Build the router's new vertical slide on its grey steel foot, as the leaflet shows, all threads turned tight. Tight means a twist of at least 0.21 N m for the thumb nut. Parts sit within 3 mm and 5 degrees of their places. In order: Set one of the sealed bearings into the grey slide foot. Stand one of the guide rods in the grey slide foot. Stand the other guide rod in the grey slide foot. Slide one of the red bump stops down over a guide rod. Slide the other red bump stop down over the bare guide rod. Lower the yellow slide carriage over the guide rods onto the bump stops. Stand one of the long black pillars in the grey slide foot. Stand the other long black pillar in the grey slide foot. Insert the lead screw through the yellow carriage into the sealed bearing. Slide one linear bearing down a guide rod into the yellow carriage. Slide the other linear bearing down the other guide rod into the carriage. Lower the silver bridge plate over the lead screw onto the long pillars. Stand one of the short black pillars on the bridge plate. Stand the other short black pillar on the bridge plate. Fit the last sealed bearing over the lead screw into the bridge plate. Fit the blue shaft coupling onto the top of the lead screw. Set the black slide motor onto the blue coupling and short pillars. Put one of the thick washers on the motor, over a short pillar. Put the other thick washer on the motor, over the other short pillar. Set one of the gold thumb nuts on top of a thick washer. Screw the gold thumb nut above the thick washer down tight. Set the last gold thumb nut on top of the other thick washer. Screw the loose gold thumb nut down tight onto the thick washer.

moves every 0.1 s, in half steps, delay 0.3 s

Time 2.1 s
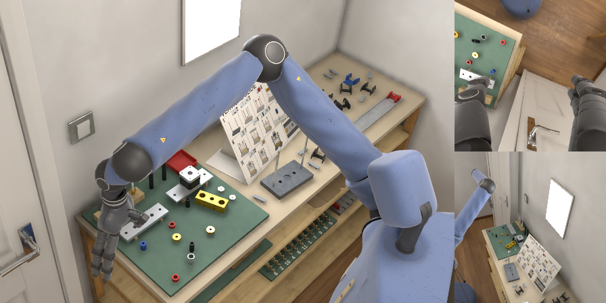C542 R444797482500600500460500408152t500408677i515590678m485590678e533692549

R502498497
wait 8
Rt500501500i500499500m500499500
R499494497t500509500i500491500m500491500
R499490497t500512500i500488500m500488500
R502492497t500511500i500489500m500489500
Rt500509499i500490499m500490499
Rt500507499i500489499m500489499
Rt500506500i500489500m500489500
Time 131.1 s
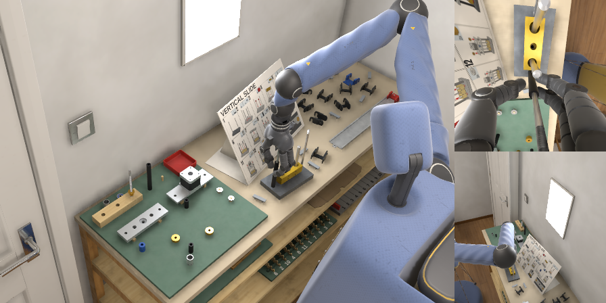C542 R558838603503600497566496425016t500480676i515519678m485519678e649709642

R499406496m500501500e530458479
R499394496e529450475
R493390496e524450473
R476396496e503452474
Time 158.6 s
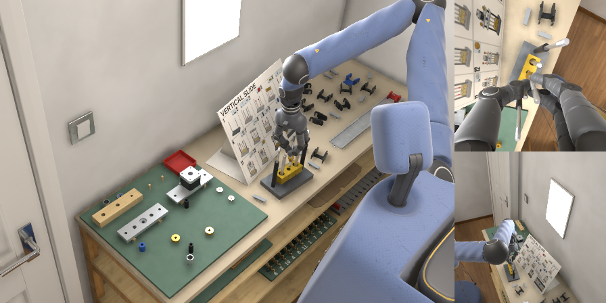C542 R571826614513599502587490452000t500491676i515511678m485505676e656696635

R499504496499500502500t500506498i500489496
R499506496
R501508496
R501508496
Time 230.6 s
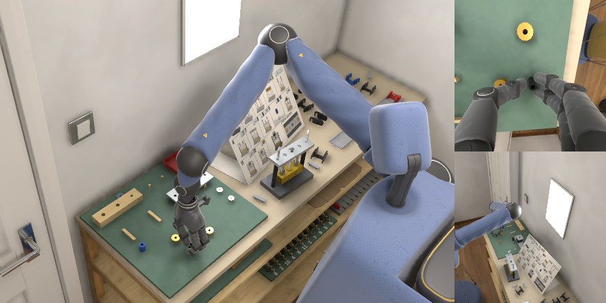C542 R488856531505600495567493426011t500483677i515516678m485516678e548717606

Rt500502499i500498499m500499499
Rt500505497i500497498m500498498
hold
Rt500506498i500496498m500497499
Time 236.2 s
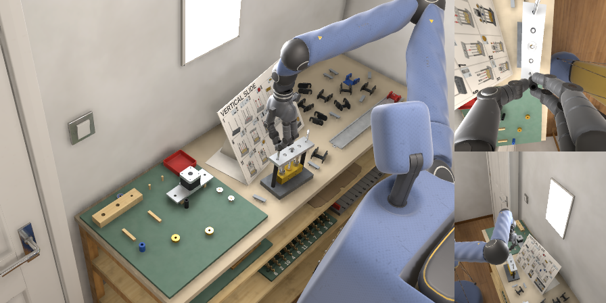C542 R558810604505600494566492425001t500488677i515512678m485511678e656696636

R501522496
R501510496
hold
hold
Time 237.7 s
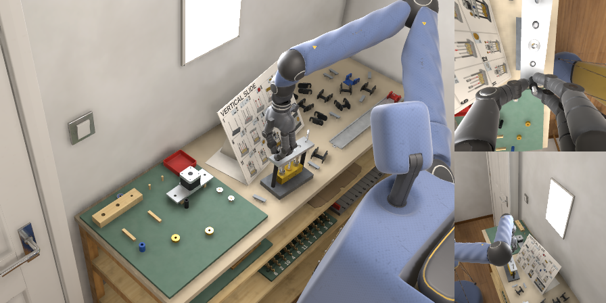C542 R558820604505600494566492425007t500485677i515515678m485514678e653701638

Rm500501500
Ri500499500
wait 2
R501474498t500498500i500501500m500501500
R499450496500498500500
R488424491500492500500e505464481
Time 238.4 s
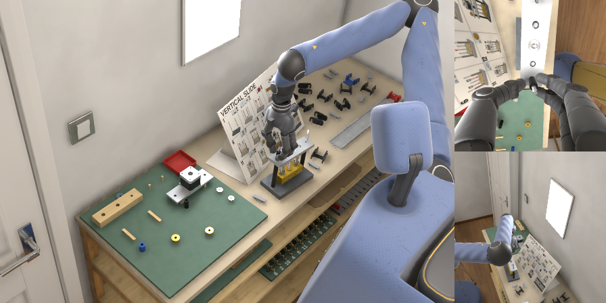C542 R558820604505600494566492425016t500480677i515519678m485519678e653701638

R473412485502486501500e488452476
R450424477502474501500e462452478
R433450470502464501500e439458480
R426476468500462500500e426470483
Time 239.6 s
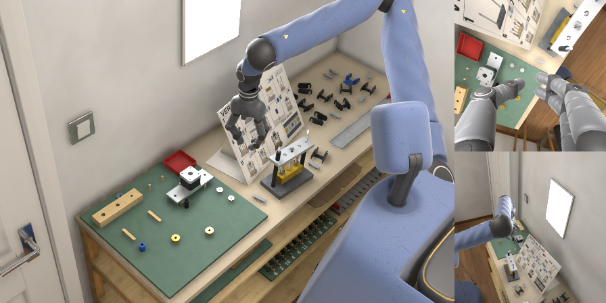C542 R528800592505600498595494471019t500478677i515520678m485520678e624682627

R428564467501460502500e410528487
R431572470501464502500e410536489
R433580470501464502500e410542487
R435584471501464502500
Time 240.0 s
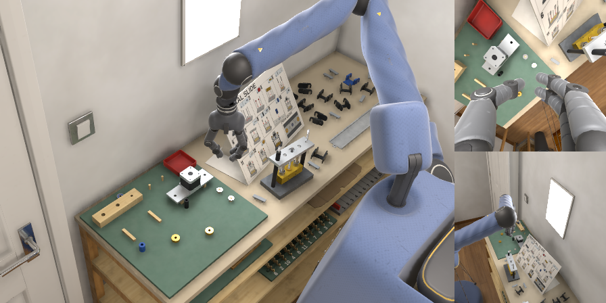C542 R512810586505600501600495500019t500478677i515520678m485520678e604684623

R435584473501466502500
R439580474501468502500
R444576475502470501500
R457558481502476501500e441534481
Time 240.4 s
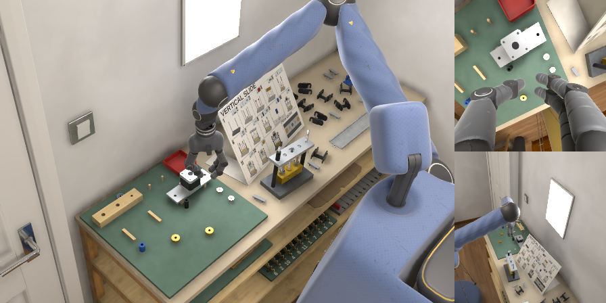C542 R497827580505600503596495527019t500478677i515520678m485520678e583692619

R472538487501484502500
R487514493
hold
hold
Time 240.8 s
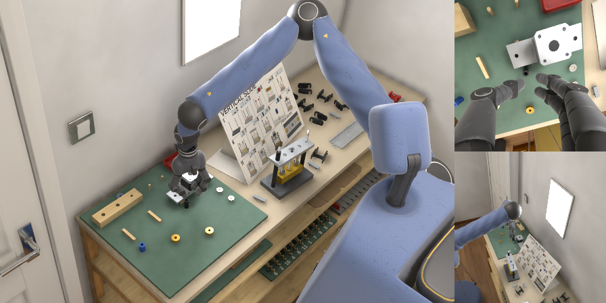C542 R485843575505600504588494548019t500478677i515520678m485520678e567701614

hold
R501514498
R501530498
R501536498
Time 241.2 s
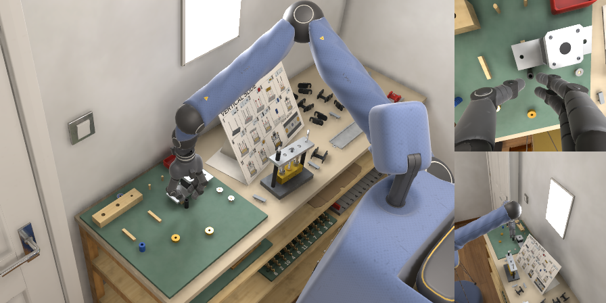C542 R484845575503600505586495550019t500478677i515520678m485520678e565702613

R501534498
R503528497
R503522497
hold
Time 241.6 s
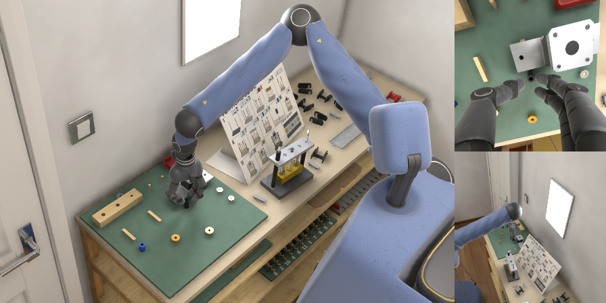C542 R484851575503600505586495550019t500478677i515520678m485520678e563706614

hold
hold
hold
Rt500505500i500496500m500496500
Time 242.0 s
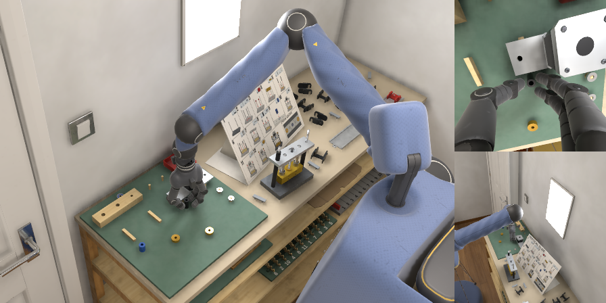C542 R484856575503600505586495550019t500478677i515520678m485520678e562709615

Rt500506500i500495500m500495500
Ri500495500m500495500
Rt500506500i500495500m500495500
Rt500501500i500499500m500495500
Rm500495500
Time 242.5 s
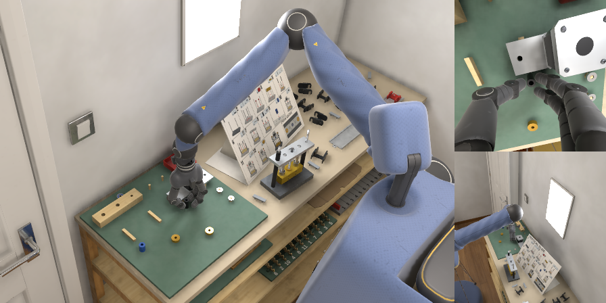C542 R484856575503600505586495550013t500482677i515517678m485517678e562709615

Ri500500499m500495500
Rt500502499i500498499m500498500
Rt500506498i500495499m500499499
Rt500507497i500494498m500498498
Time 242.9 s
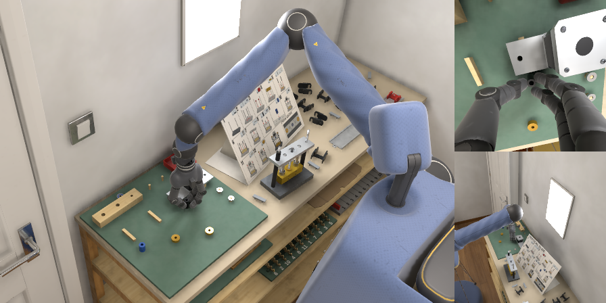C542 R484856575503600505586495550008t500484677i515516679m485512678e562709615

hold
Rt500505498i500493497
Ri500493498
hold
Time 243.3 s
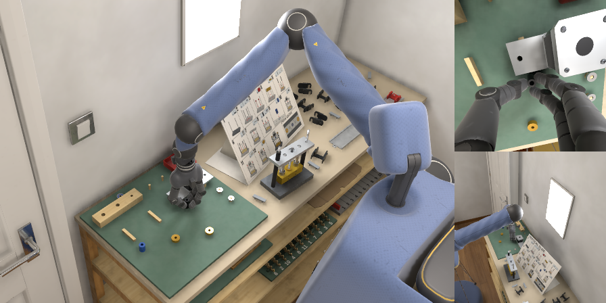C542 R484856575503600505586495550005t500485677i515516679m485509677e562709615

hold
R506488493
R511478488
R519482484
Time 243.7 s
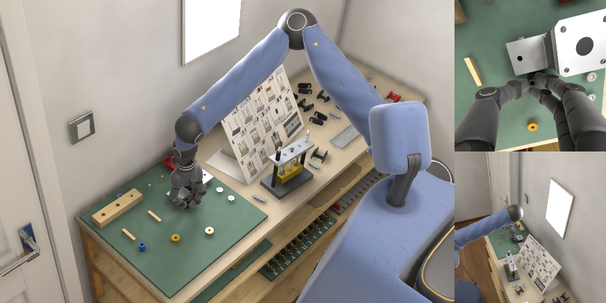C542 R484856575503600505586495550004t500486676i515517679m485508676e562709615

R524494479e506494502
R524504479
R519508484
R516510486
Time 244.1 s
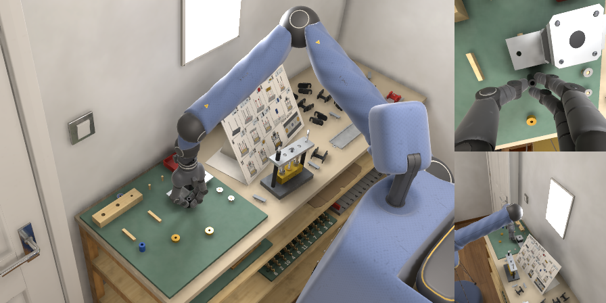C542 R486853573503600505586495550004t500486676i515516679m485508676e564707615

R514508487
R509504490
hold
hold
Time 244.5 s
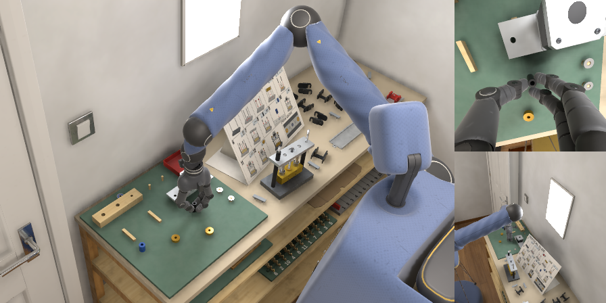C542 R491855570503600505586495550004t500486676i515516679m485508676e564707615

hold
Rt500502499i500496498
Rt500501500i500499500
Rt500498500i500502500m500502500
Rt500497500i500503500m500503500
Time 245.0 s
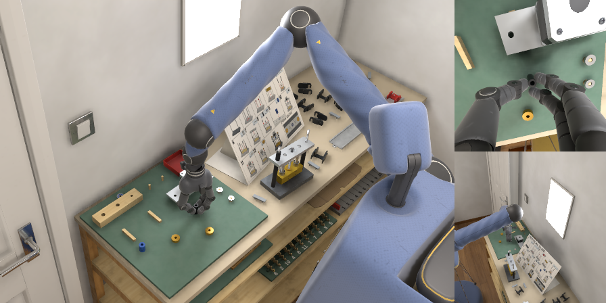C542 R492856569503600505586495550004t500486676i515516679m485508676e564708616

Rt500496500i500504500m500505500
Rt500495500i500505500m500509501
Ri500502499m500509501
Ri500500499m500507501
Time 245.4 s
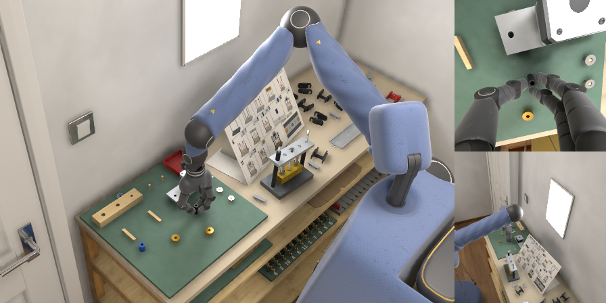C542 R492856569503600505586495550008t500483677i515519679m485509676e564708616

Rm500504501
Rt500499500i500499500
hold
hold
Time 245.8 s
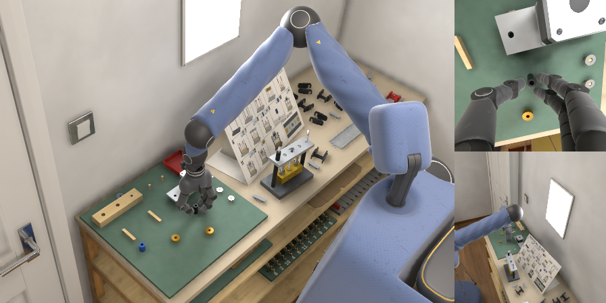C542 R492856569503600505586495550018t500479677i515521678m485519677e564708616

R501478498500504500500
R500462500500512500500m500501500
R500462500499524502500
R498474499499534502500
R498482501498538499500e510504509
R498486501498540499500
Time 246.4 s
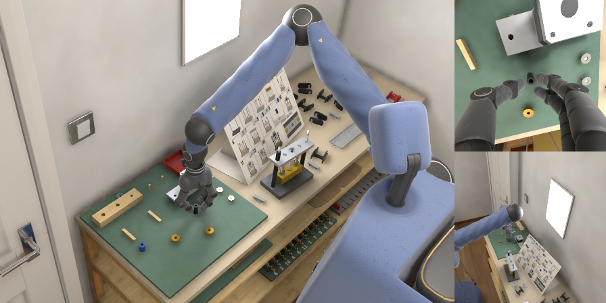C542 R492852569503600504588495546019t500478677i515520678m485519678e566706616

R498488499500540500500
R500488500500538500500
R500490500498538499500
R500490500498540499500
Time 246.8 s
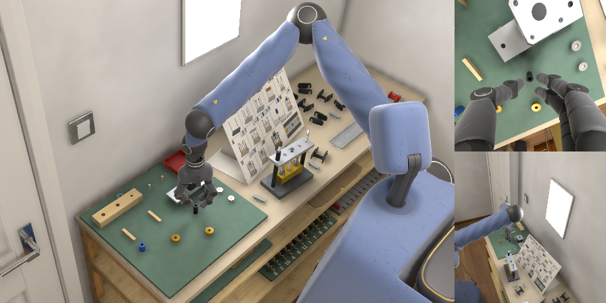C542 R492848570504600502598496521020t500478677i515520678m485520678e569706618

R498490501498540499500
R498490501500538500500e506506508
R498490499500538500500
R498488499499538498500
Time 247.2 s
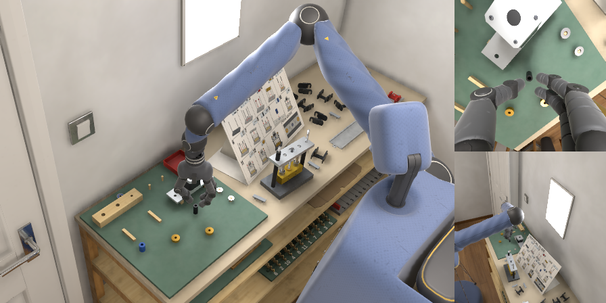C542 R492846570504600500600496492020t500478677i515520678m485520678e571708621

R499490502499538498500
R499492502499538498500
R500496500499538498500
R498502499501534498500
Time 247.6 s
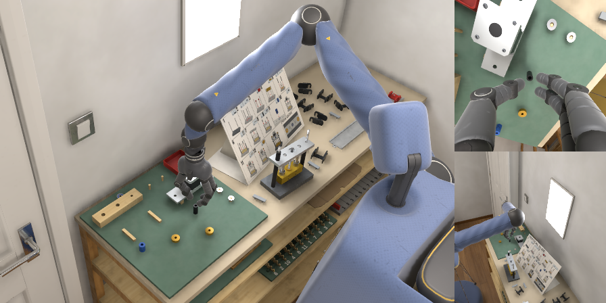C542 R491844571504600498593495463020t500478677i515520678m485520678e572710622

R498508499500524500500
R499514498500516500500
R501510498
hold
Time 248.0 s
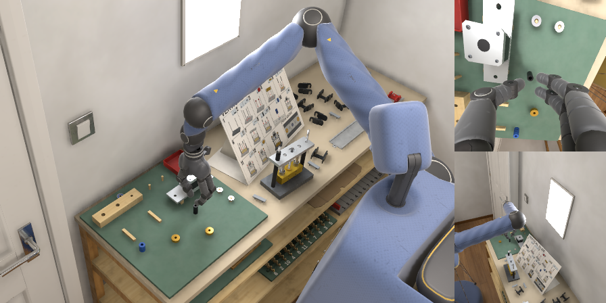C542 R491844572505600496579494439020t500478677i515520678m485520678e573713625

hold
hold
R499512496
R497528495502500501500e486516498
R499536498e484520498
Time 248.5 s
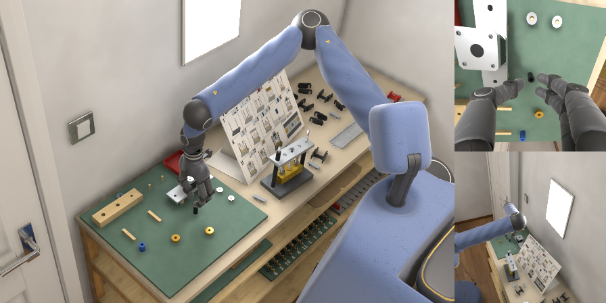C542 R491846572505600496575493434020t500478677i515520678m485520678e573715625

R499532498
R501526496
R501520496
R501510496
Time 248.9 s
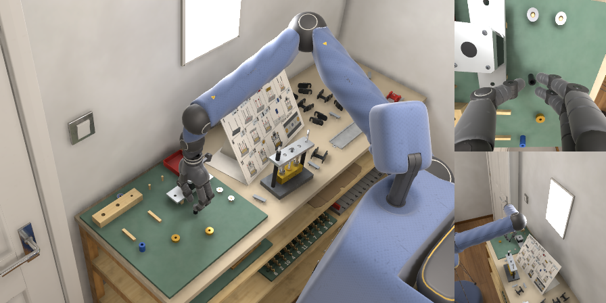C542 R490851572505600496575494434020t500478677i515520678m485520678e571718625

hold
hold
Rt500504500i500495500m500496500
Rt500505500
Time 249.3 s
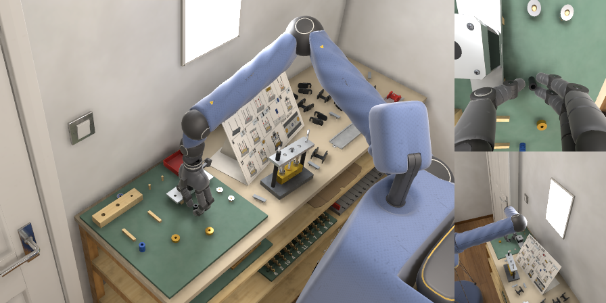C542 R490856572505600496575494434020t500478677i515520678m485520678e570721626

Rt500505500i500495500m500496500
R501498498t500505500i500494500m500495500
Rt500505500i500495500
Rt500505500i500494500m500495500
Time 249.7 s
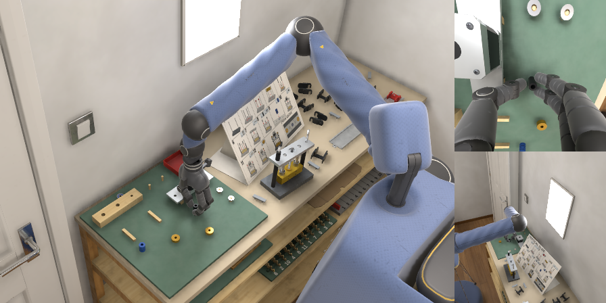C542 R490856571505600496575494434013t500482677i515517678m485517678e570721626

Rt500501500i500494500m500495500
Rt500499500m500495500
Ri500495499m500494500
Rt500504498i500497498m500499499
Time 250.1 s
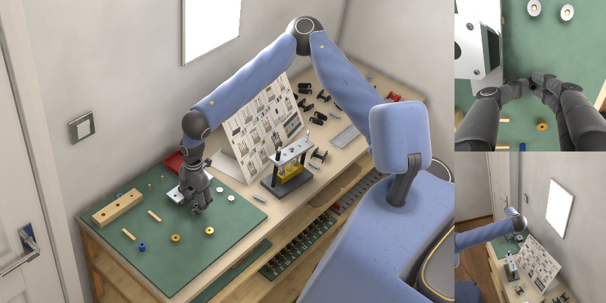C542 R490856572505600496575494434004t500487677i515512679m485513678e570721626

Rt500508497i500495497m500497498
Ri500496498
hold
hold
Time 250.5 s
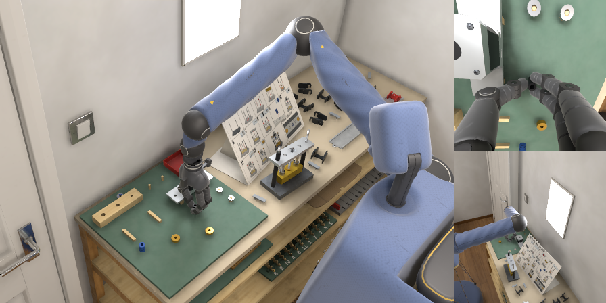C542 R490856572505600496575494434002t500485677i515509679m485510678e570721626

R504476499
R513452505
R535434517500502500500
R557428529e573456523
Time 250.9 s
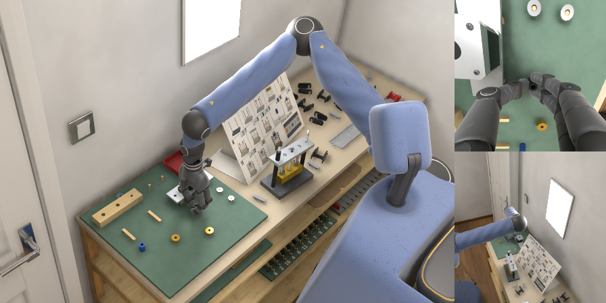C542 R491856572505600496575494434001t500487676i515510678m485510678e570721626

R569428538500502500500e585452524
R574432540501504498500
R574434540
R574436540501502498500
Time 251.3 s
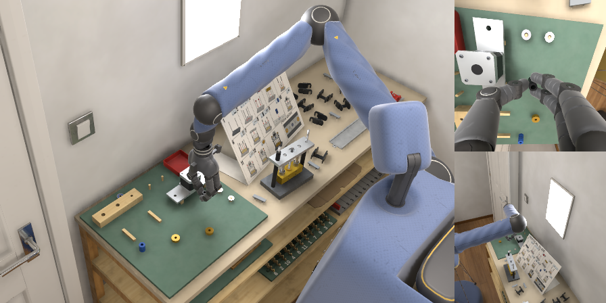C542 R499842577504600496574495433001t500487676i515510678m485510678e581713629

R574436542501502498500e599468517
R574434542501504498500e600468513
R576434540e600474512
R576436542501502498500e601478508
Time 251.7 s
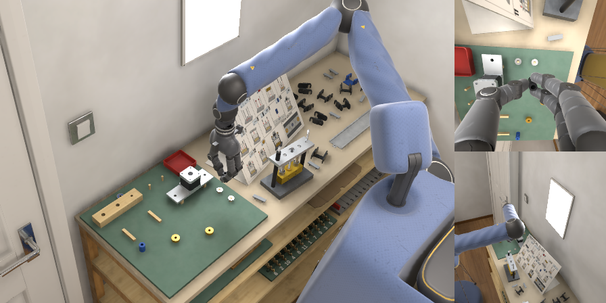C542 R516828586504600497572495431001t500487676i515510678m485510678e601705634

R578440543501502498500e602482506
R580444543501504498500e602488504
R581448546e603494502
R583454546499502498500e605502500
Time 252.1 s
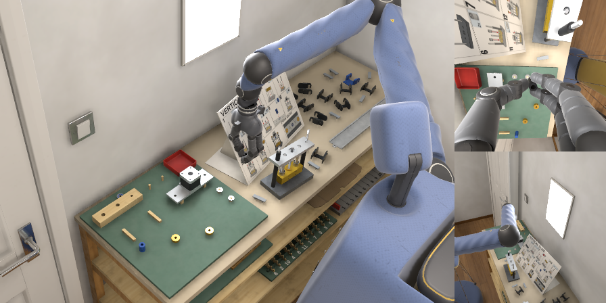C542 R532815596503600496571495430001t500487676i515510678m485510678e624698636

R586460549501504498500e606508498
R586468549e601516499
R588478550501504496500e598522498
R587486547e594526495
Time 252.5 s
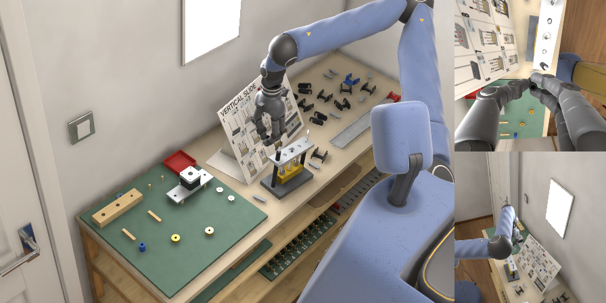C542 R550804606503600496569495428001t500487676i515510678m485510678e648696637

R578494543501502498500e585510485
R567498538501502498500e572486475
R561498534e564486475
R558500532502502499500e562510485
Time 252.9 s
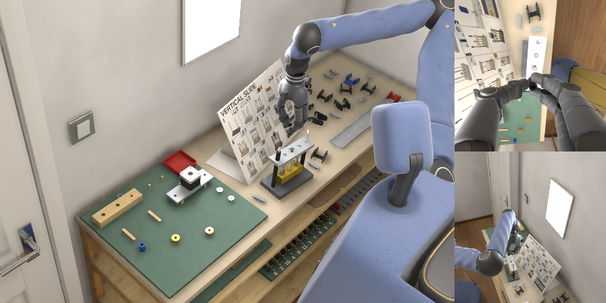C542 R569801617504600495568494427001t500487676i515510678m485510678e670700636

R549506527502504499500e551526495
R534510519e533526500
R516506508e516516502
hold
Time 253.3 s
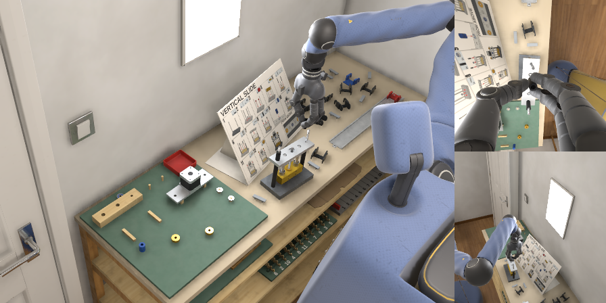C542 R582801625504600495566494426001t500487676i515510678m485510678e685700631

R499496496
hold
hold
hold
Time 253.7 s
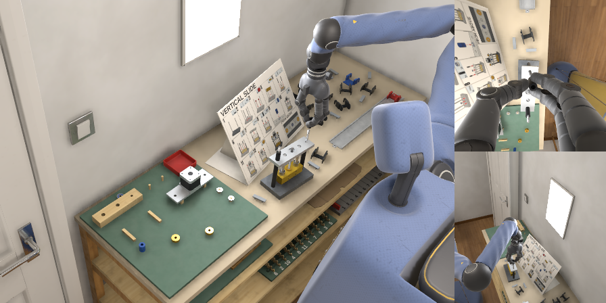C542 R585803627504600496566494425001t500487676i515510678m485510678e689702631

R501500498
R499504496
R499508496
R499508498498500499500
